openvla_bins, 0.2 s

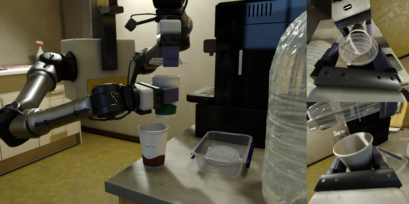R 36 -28 736, 84 -15 51, 53 22 -82, 62. L 40 -110 717, 1 98 19, -8 -19 98, 92. Base. Camera 1086, -2 -98 -20

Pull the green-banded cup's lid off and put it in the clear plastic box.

128 128 128 128 128 128 163 128 124 127 130 128 129 223 128 128 128
